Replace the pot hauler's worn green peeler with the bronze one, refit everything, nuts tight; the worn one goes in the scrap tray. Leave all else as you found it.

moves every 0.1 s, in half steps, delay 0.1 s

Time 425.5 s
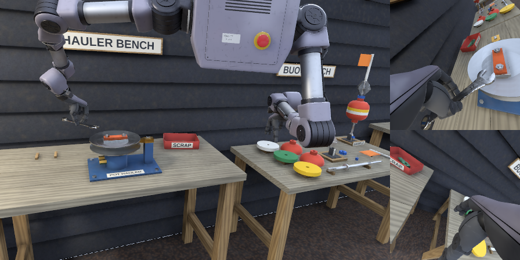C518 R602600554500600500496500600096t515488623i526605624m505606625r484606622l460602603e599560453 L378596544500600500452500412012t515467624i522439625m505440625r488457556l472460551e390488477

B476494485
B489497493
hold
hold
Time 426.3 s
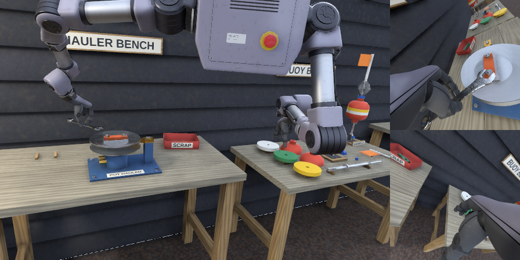C518 R607600544500600500499500600096t515488623i526605624m505606625r484606622l460602603e601561440 L383595541500600500449500414012t515467624i522439625m505440625r488457556l472460551e393489472

L520504516503496501500
L542510532504492500500
L560514545507490500500
L563518550507490500500
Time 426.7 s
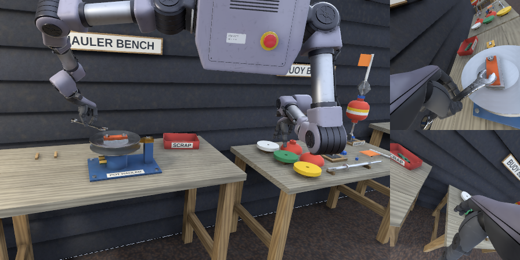C518 R607600544500600500499500600096t515488623i526605624m505606625r484606622l460602603e601561440 L389597545500600502452501412012t515467624i522439625m505440625r488457556l472460551e394491471

L554522539507492500500
L543530522
L524524508
L511514502
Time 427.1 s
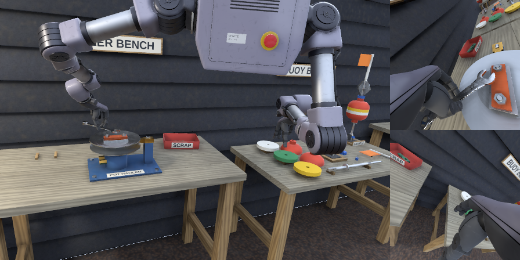C518 R607600543500600500499500600096t515488623i526605624m505606625r484606622l460602603e601561440 L399602552500600505456504410012t515467624i522439625m505440625r488457556l472460551e398508462

hold
L499500498
L501498497
hold
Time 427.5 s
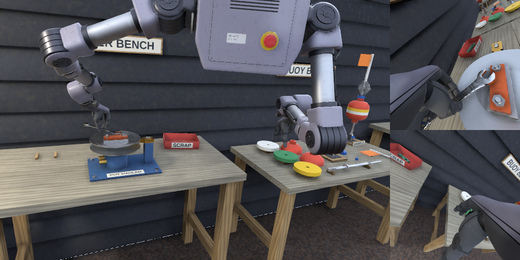C518 R607600543500600500499500600096t515488623i526605624m505606625r484606622l460602603e601561440 L399603552500600505456505410012t515467624i522439625m505440625r488457556l472460551e399512461

hold
L500500500
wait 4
Lt504480493m500510495
hold
